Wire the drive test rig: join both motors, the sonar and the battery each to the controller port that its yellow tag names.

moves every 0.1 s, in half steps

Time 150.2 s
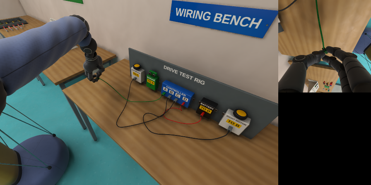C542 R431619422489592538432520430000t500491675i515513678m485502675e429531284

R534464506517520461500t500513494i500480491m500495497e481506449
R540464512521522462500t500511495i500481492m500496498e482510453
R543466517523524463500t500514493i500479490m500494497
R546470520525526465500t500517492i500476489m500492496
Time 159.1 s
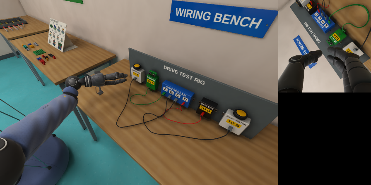C542 R475610406592512537467575557014t500481677i515517678m485517678e425566271

R525544545
R519536535
R510520522
R502508509
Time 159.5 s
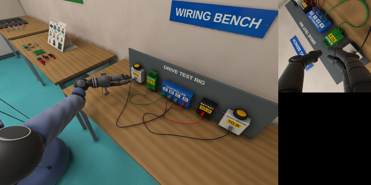C542 R481619414592512537468575558014t500481677i515517678m485517678e428570279

hold
hold
hold
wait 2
R493496502
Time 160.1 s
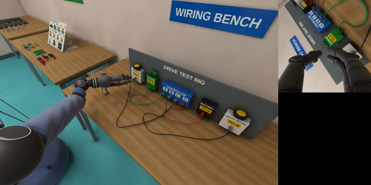C542 R481619414592512537467575558014t500481677i515517678m485517678e429570280

R493496504
hold
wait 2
Rt500496501i500504501m500504501
Rt500479507i500521506m500521506
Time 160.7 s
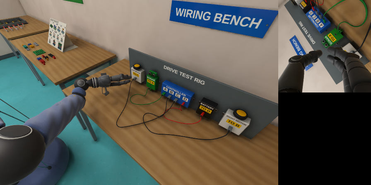C542 R480619415592512537467575558015t500481677i515518678m485518678e429570280

Rt500453507i500544506m500541506
Rt500443501i500561500m500560500
Rt500452494i500548495m500548495
Rt500471493i500531493m500533493
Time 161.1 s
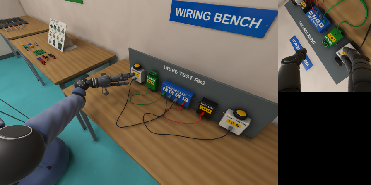C542 R480619415592512537467575558131t500422682i515577683m485575682e429570280

Rt500484495
Rt500492497
hold
R493492496t500509500i500492500m500491500
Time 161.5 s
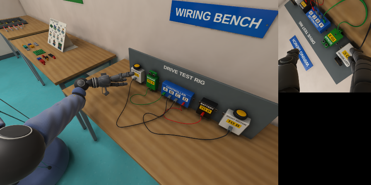C542 R480619415592512537467575558152t500407677i515589678m485590678e429570280

R488484490502496499500t500513500i500489500m500488500e489486472
R479468479504490499500t500512500i500489500m500489500e475474436
R469452464506484500500t500509499i500490499m500489499e458468399
R463442456506480500500t500507500i500490500m500489500e440462377
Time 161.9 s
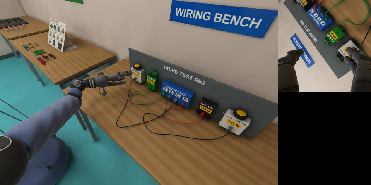C542 R477612410590510543464573558131t500422677i515576679m485575678e424565269

R461440454506476502500t500506500i500489500m500489500e423462361
R461440455507474504500t500506500i500489500m500488500e411462362
R464446458505474510500t500507500i500489500m500488500
R469452462502476515500t500508500i500489500m500488500
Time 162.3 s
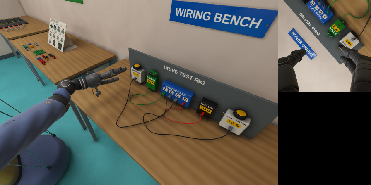C542 R469600401581510558453569554108t500430677i515562678m485560678e407558242

R471458463501476517500t500508500i500489500m500488500
R476464466500478521500t500509500i500489500m500488498
R479468471497480526500t500509500i500488496m500488492
R482472474496482530500t500509499i500488490m500488486
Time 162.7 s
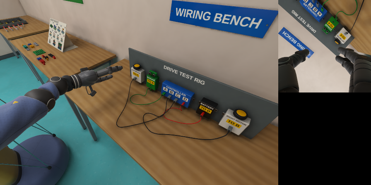C542 R464592394569521569435561546083t500441677i515548677m485545675e390556224

R489480480492486535500t500509500i500488485m500488485
R494490484490490543500t500510498i500489486m500489490
R500500494486496548500t500512491i500490491m500490495
R506510502484504549500t500512486i500490496m500492498
